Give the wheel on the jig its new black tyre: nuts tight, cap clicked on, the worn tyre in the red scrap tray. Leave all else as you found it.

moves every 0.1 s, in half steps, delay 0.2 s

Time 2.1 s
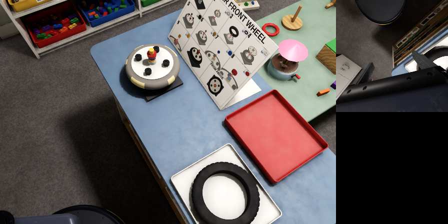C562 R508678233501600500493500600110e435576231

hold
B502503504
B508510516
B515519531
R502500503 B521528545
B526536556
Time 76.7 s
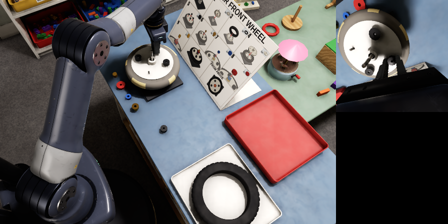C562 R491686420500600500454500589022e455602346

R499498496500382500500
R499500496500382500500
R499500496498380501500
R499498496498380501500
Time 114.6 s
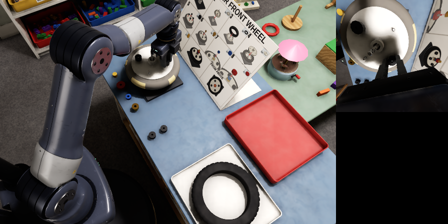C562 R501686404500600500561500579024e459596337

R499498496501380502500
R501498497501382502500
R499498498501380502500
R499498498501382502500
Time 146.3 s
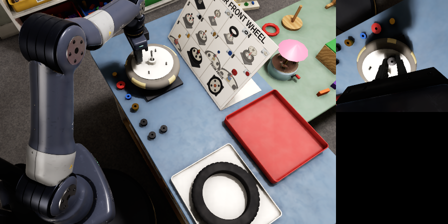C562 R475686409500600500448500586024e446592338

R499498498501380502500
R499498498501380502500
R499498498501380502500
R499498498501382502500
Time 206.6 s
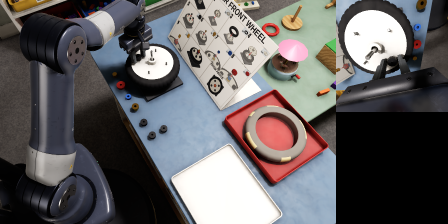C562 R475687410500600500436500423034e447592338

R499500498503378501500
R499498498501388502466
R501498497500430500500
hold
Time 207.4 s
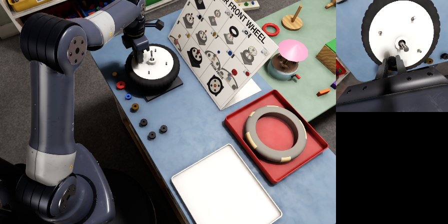C562 R475687410500600500549500413023e447592338

R501500497499616498500
R501500497499620498500
R501498497499618498500
R501498497499620498500
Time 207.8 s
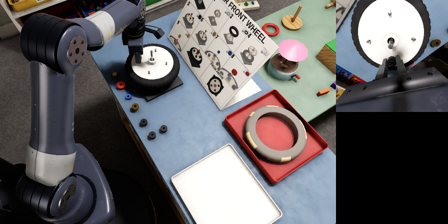C562 R475687409500600500493500400023e447592338

R501500497499620498500
R502500499499620498500
R502500499498620501500
R502500499498622501500
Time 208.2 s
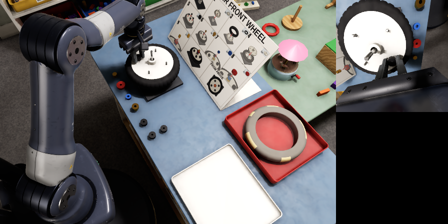C562 R475687409500600501419500442023e447592338

R501500497497618499500
R501500497497620499500
R501500497499620498500
R502500496500620500500
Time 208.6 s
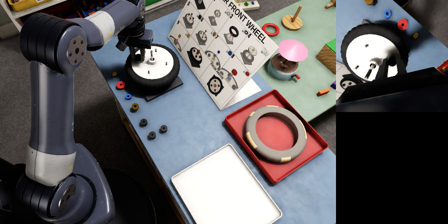C562 R475687410500600500404500526023e447592338

R502500496498620501500
R502500496498618501500
R502500496497620499500
R502500496497620499500
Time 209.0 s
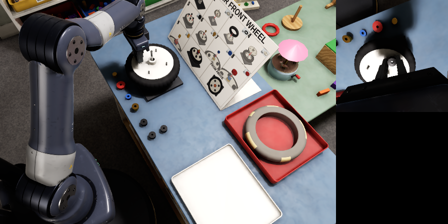C562 R475687410500600501460499592023e447592338

R502500496497620499500
R502500496499618498500
R501500494499620498500
R501500494497622499500
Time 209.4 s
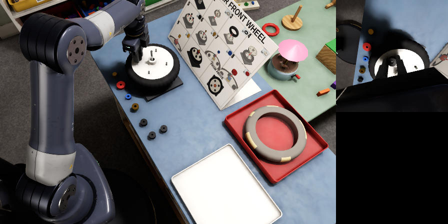C562 R475687410500600500536500593023e447592338

R502500496498620501500
R502500496498610501510
R502500496499570498500
R501500497499526498500
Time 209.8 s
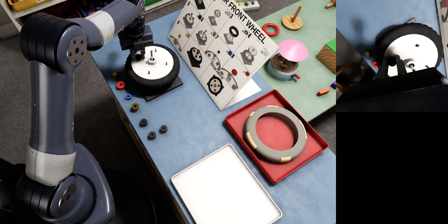C562 R475687410500600501598500520023e447592338

R499498498500504500500
R499498498501492502500
R499498498501450502500
R499498498500406500500
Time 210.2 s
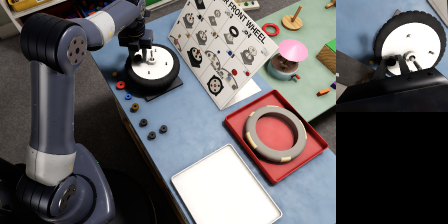C562 R475687409500600500599500488033e447592338

R501500497500386500500
R501500497500382500500
R501498497501382502500
R499498498501382502500
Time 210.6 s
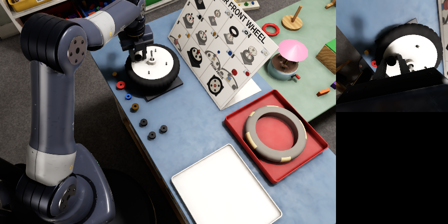C562 R475687409500600500589500545033e447592338

R499498498503378501500
R499498498503380501500
R501498497500382500500
R501498497500380500500
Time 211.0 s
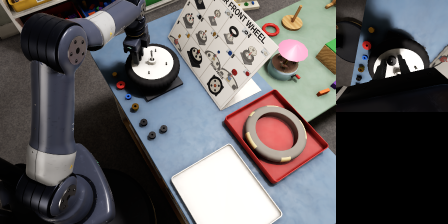C562 R475687410500600500521500598033e447592338

R499498498500380500500
R499498498501382502500
R499498498501382502500
R501500497500380500500
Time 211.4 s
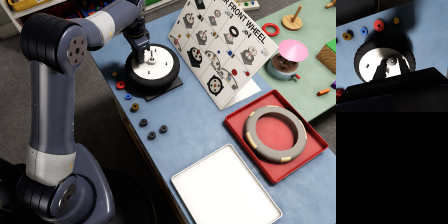C562 R475687409500600500446500584033e447592338

R501498497502382499500
R499498498501380502500
R501498497500380500500
R501500497500380500500
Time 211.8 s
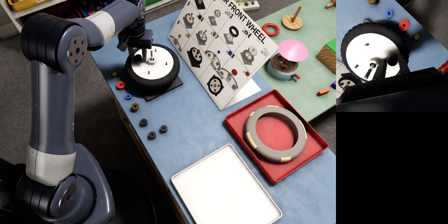C562 R475687409500600500401500512033e447592338

R499498498501380502500
R499498498501382502500
R501498497502382499500
R501498497502382499500
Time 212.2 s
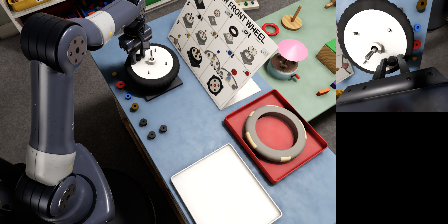C562 R475687409500600500437500422033e447592338

R499498498501382502500
R499498498501390502466
R501500497500432500500
R501498497502476499500
